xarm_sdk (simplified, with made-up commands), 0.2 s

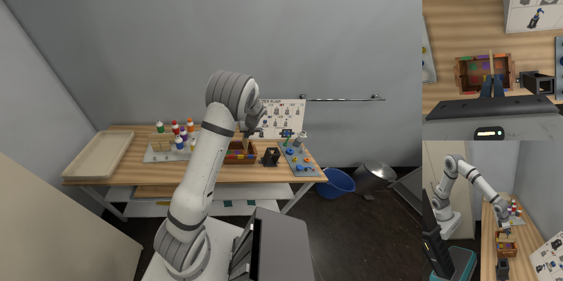R -57 -602 191, 8 -28 -96, -95 -32 2, 5. Base. Head -72 43. Camera -51 71 750, 22 -70 -68, -95 -31 0
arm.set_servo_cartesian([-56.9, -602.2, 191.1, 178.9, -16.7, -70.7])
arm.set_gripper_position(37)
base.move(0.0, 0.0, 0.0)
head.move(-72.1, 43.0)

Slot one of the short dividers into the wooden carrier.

arm.set_servo_cartesian([-57.1, -602.1, 187.6, 178.9, -17.7, -70.7])
arm.set_gripper_position(0)
base.move(0.1, 0.0, 0.0)
